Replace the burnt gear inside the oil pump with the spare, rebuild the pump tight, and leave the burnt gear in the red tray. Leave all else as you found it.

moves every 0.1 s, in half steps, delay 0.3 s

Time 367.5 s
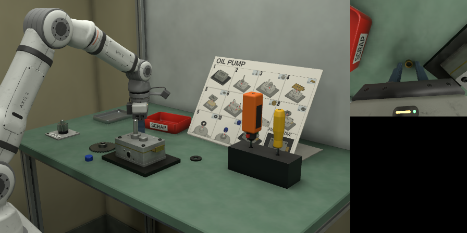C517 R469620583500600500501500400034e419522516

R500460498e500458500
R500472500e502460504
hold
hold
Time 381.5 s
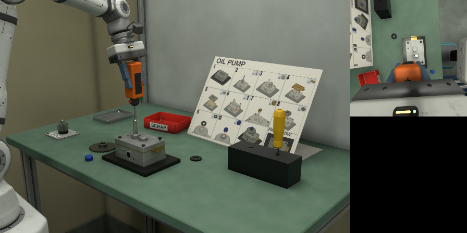C517 R469570555525594477431501428042e402495495

hold
R500516500
hold
R502516500
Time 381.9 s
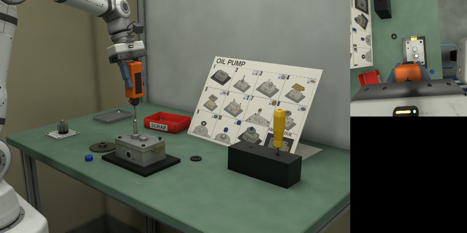C517 R469570555525594476431500428042e403495495

R502516500
hold
hold
R500514502
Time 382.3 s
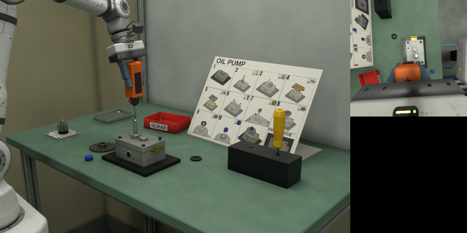C517 R469569555525594477431501428042e402495495

hold
hold
hold
hold
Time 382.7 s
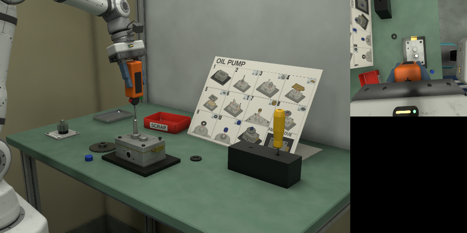C517 R469569555525594477431501428042e402495495

R502516500
R502516500
hold
hold
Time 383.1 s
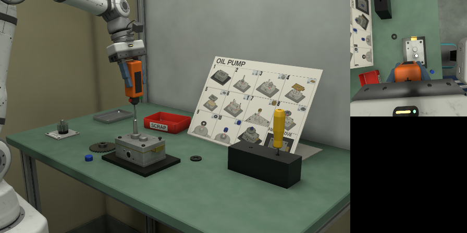C517 R469569555525594477431501428042e402495495

hold
R502498500
R500480498
R487472485
